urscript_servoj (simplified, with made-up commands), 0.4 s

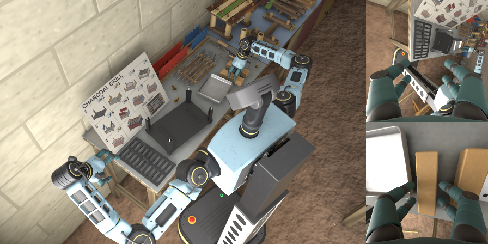R joints 70 73 -82 80 -83 75 -102, 481 -437 836, 4 19 -98, 29 -94 -17, 45, tips 19 -31 131, 19 31 131, -19 30 131, -19 -31 131. L joints 131 111 -96 103 -54 113 -57, 300 433 1100, 17 -62 -77, 28 -72 64, 66, tips 19 41 131, 19 -41 131, -19 -41 131, -19 41 131. Torso joints 660. Base. Camera -252 584 2157, 42 -38 -83, -64 -77 3
right: servoj([1.2243, 1.2688, -1.4261, 1.3964, -1.4462, 1.3116, -1.7819])
right: rq_move(151)
right: set_thumb([0.019, -0.031, 0.131])
right: set_index([0.019, 0.031, 0.131])
right: set_middle([-0.019, 0.030, 0.131])
right: set_ring([-0.019, -0.031, 0.131])
left: servoj([2.2891, 1.9388, -1.6752, 1.8045, -0.9375, 1.9645, -1.0016])
left: rq_move(105)
left: set_thumb([0.019, 0.041, 0.131])
left: set_index([0.019, -0.041, 0.131])
left: set_middle([-0.019, -0.041, 0.131])
left: set_ring([-0.019, 0.041, 0.131])
set_torso([0.660])
set_base([0.000, 0.000, 0.0000])

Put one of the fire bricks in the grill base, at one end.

right: servoj([1.2111, 1.2649, -1.4304, 1.3903, -1.4473, 1.2936, -1.7868])
right: rq_move(150)
right: set_middle([-0.019, 0.031, 0.131])
left: set_index([0.019, -0.041, 0.132])
left: set_middle([-0.019, -0.041, 0.132])
left: set_ring([-0.019, 0.041, 0.132])
